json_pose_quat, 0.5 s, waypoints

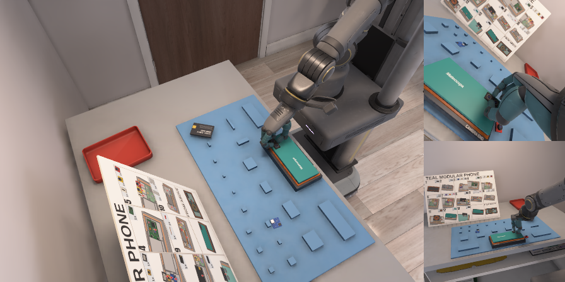R 367 172 854, 0 12 -99, 100 0 0, 4, tips 15 27 91, 16 50 92, 5 37 59. Base. Camera 684 509 1490, -23 -54 -81, -89 45 -4
{"arm": {"position": [0.367, 0.172, 0.854], "rotation": [0.042, -0.704, -0.707, -0.044], "gripper": 0.004, "thumb": [0.015, 0.027, 0.091], "index": [0.016, 0.050, 0.092], "middle": [0.005, 0.037, 0.059]}, "base": [0.000, 0.000, 0.000]}

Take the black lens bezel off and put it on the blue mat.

{"arm": {"position": [0.367, 0.172, 0.858], "rotation": [0.039, -0.705, -0.707, -0.038], "gripper": 0.000, "thumb": [0.015, 0.037, 0.086], "index": [0.017, 0.040, 0.087], "middle": [0.005, 0.037, 0.053]}}
